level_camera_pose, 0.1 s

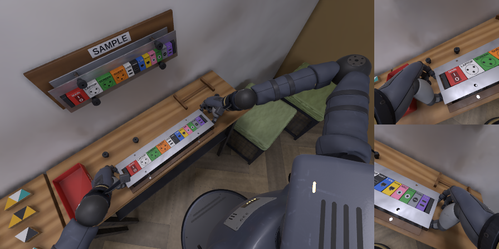R 78 670 407, -20 97 -16, -61 0 79, 35, tips 12 12 124, 13 81 125, 6 43 72, -10 41 65, -21 40 58. L -261 670 142, 21 97 15, 63 -1 -78, 26, tips 12 -19 124, 14 -76 125, 7 -44 68, -10 -40 60, -21 -40 54. Base. Camera 711, -1 88 48, 100 2 0
R519667352480597484439500579035t500500500i500500500m500500500r500500500l500500500 L435667285521597515563499422026t500500500i500500500m500500500r500500500l500500500 B500500500

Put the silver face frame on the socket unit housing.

R519668351480597483438501578035t503500500i502499500m500500499 L436668286521597515562499422031t503504500i502497500r500499500
